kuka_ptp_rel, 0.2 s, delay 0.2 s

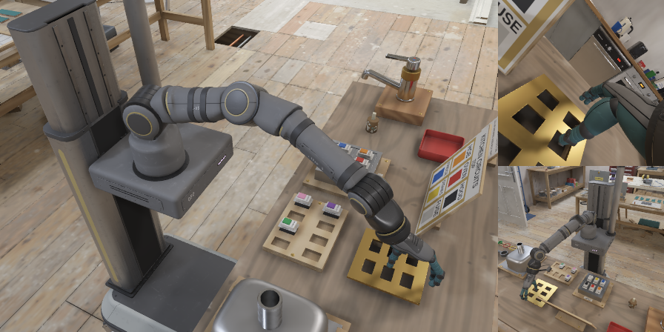R joints -11 69 -39 49 57 37 -30, 715 -43 47, 2 0 -100, 100 -1 2, 71, tips 13 -2 105, 18 82 106, 3 83 105. Torso joints 473. Base. Camera 671 -627 787, -36 66 -66, 89 45 -4

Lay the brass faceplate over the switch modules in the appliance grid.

PTP_REL {A1 0.25, A2 0.77, A3 0.44, A4 -0.36, A5 0.12, A6 -0.60, A7 -0.17}
GRIP(71.9)
SET_thumb({thumb_x 0.1, thumb_y -13.8, thumb_z -1.5})
SET_index({index_x 0.0, index_y 9.8, index_z -0.3})
SET_middle({middle_x 0.0, middle_y 3.6, middle_z 0.0})
